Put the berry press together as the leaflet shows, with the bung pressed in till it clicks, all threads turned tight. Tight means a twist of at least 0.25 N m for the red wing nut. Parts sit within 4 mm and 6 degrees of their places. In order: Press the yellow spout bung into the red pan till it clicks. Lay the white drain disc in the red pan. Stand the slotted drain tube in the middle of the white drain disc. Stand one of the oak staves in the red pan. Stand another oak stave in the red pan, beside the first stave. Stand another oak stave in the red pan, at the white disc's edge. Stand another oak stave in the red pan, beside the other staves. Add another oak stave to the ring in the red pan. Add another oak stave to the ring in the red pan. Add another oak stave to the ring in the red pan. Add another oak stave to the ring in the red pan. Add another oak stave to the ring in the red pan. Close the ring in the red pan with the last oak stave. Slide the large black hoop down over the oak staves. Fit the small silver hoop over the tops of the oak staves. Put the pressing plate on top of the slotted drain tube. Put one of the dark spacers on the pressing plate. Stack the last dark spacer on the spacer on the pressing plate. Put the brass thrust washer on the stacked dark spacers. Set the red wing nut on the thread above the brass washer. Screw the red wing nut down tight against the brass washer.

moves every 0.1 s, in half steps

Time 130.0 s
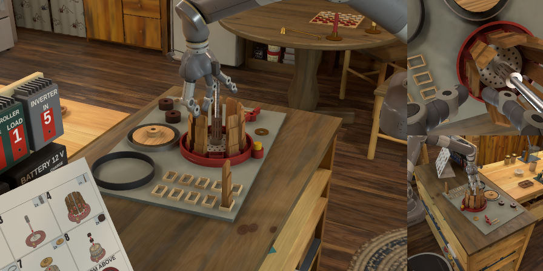C528 R498656590505600509558490581017t500479675i530622659m500520678r470623659e571556532

R490410448500476500500i500503498
R500432423499450498500
R517464406499424498500
R530496400499410498500
R536518401499404498500
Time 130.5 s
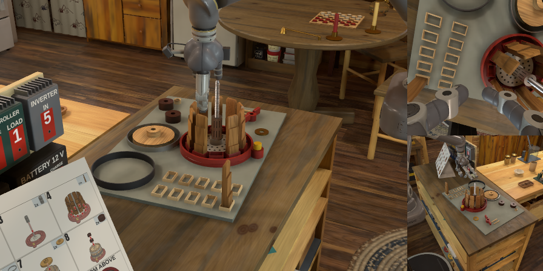C528 R501644567499600509499491600017t500479675i530625657m500520678r470625657e586541529

R536526403499404498500e557456493
R537526405499406498500e552462500
R538526404499406498500e546464508
R537526405497406500500e537468513
R533524413499412498500
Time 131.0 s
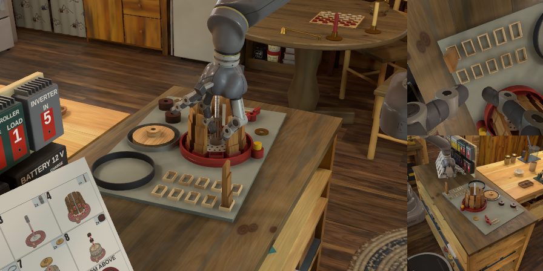C528 R511651540493600505420492559017t500479675i530625657m500520678r470625657e598531529

R528526426499424498500
R518538453499454498500
R508548482500482500500
R502534496
hold
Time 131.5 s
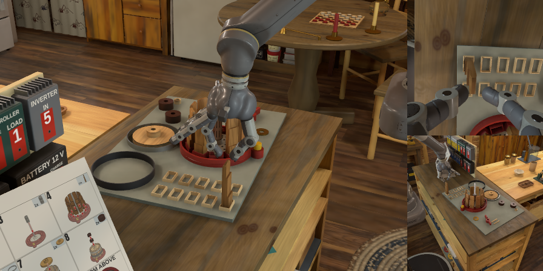C528 R514659531492600503406492532017t500479675i530625657m500520678r470625657e598531529

hold
hold
hold
R498524501499500498500
R497542503
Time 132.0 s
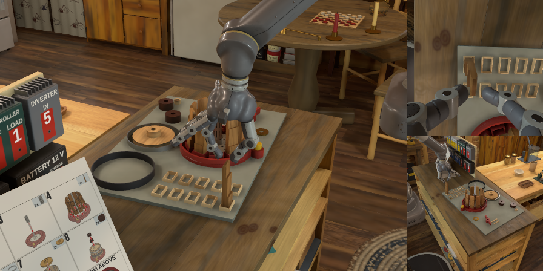C528 R514662532493600502406493533017t500479675i530625657m500520678r470625657e597532529

R496544501
R499532498t500503501m500496500
R503518500t500504501m500495500
R501508502t500504500m500495500
Rt500505500m500495500
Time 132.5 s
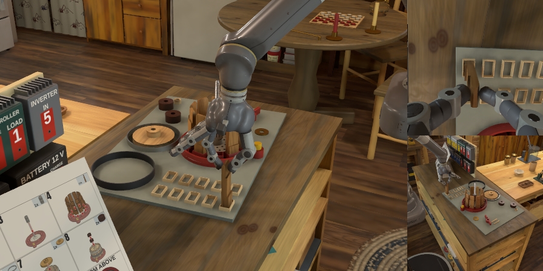C528 R514668532493600502406493533010t500482676i530625657m500515678r470625657e593535528

Rt500506500m500495500
Rm500495500
Rt500506497i500498501m500490495r500498502
R500498500t500512493i500495505m500479489r500493506
R501476502t500518491i500493506m500471484
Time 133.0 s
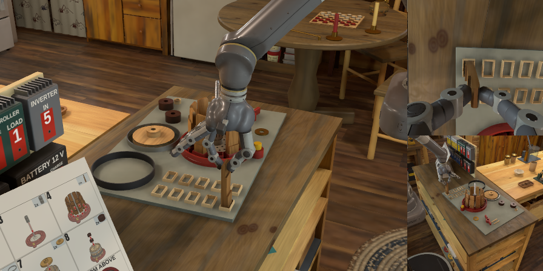C528 R514667531493600502406493533004t500485676i530622659m500512678r470621660e593535528

R505454509500504500500i500492506r500492506
R523458539500526500500t500518492i500492506r500492506
R537474571500550500500i500492506r500492506e538472510
R539484591500564500500i500492505r500492505e531478508
R533488603500572500500i500492505r500492505e518486508
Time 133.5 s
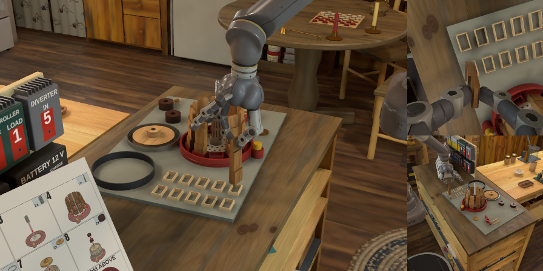C528 R521657548494600505426492567003t500485675i530609669m500512677r470609669e601528531

R515488609503578500500i500492505r500492505e501498504
R492488607503580500500i500492505r500492505e479512500
R461488599502576499500i500492505r500492505e454530495
R442490592502568499500
R443500587503556500500
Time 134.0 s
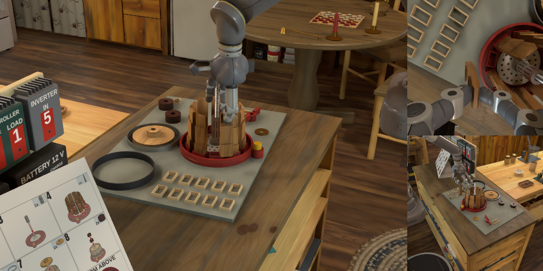C528 R514654576499600508488492599003t500485675i530599675m500512677r470599675e592534531

R456508580503542500500
R477520562500522500500r500500499
R493528541
R500518521
R502506506r500497501
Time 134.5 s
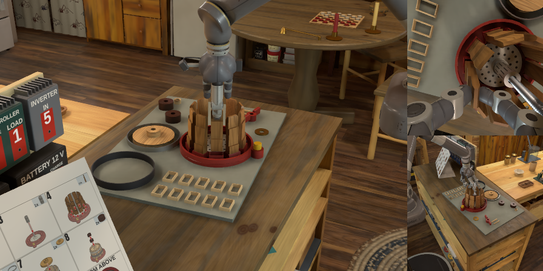C528 R509658588501600509502491600003t500485675i530598675m500512677r470598675e581541536

hold
hold
R499508498501500502500
R499516498501498502500
R500520500501498502500
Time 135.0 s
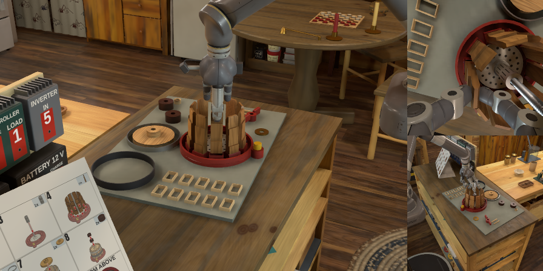C528 R509660588500600509501491600003t500485675i530598675m500512677r470595676e581542535

R498520501
R500522500
R500524500
R501516502
hold
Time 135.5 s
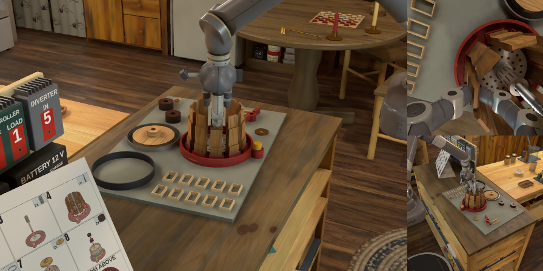C528 R509665588499600510501490600003t500485675i530598675m500512677r470595676e579544535

R500502500
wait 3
Rt500509496m500486494
Rt500501500m500499500
Rt500498500m500501500
Rt500497500m500502500
Rt500496499m500503499
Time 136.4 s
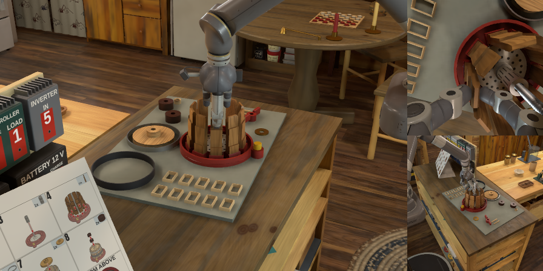C528 R509665588499600510501490600008t500483676i530598675m500515678r470595676e579544535

Rt500495500i500508496m500504500r500508496
Ri500515491m500504500r500517491
Ri500514491r500517491
R500488500i500516488r500516490
R500462500i500513490r500514489
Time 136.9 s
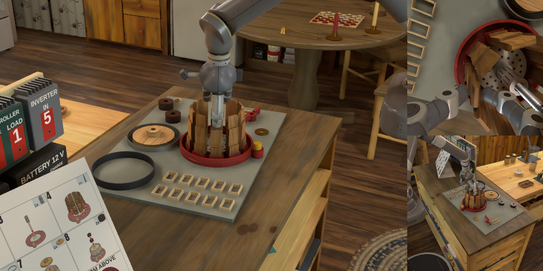C528 R509664588499600510502490600017t500479676i530614666m500519678r470613667e579543535

R501434502i500510492r500511491
R500410500i500506495
R480416504498498501500r500504497e523476509
R445446513497492503500r500502498
R415484518497488503500
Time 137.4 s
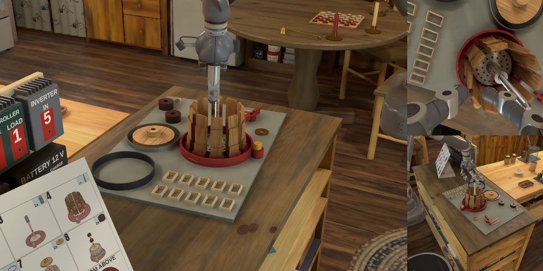C528 R504644589497600509499491600017t500478676i530624657m500519678r470625657e584538538

R402518518497488505500
R399538511495486507500t500491500m500509500
R398544504497484508500t500483500m500517500r500503497
R397544494495484510500t500476500m500524500r500503497
R399544481495484510500t500472500m500527500r500503497
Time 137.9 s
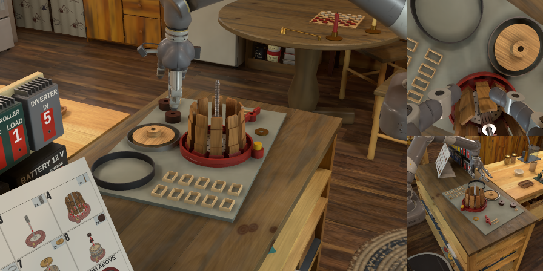C528 R476652591492600504485494599045t500465676i530624657m500533678r470619662e567554547

R403544467495486510500t500471500m500528500r500503497
R410544451495486510500t500470500m500529500r500503497
R417544440494484508500t500469500m500528500r500503497
R421544433494484508500t500470499m500528499
R432554440494488508500t500476499m500523499r500505496
